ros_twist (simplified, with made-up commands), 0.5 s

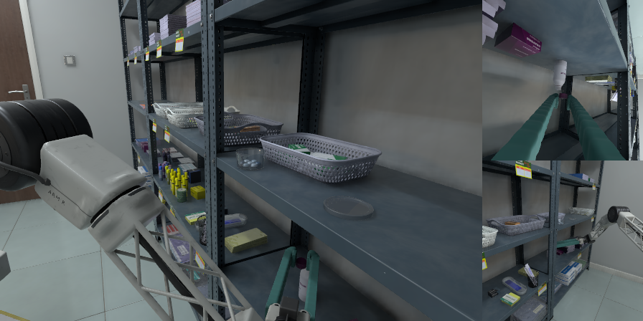R 1111 384 163, -2 99 -13, -100 -2 2, 27. Camera 1171 -335 644, -30 91 -27, 95 32 1

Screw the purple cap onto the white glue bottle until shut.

twist: {linear: {x: 0.044, y: 0.046, z: -0.004}, angular: {x: 0.08, y: -0.02, z: 0.22}}
gripper: {position: 0.000}
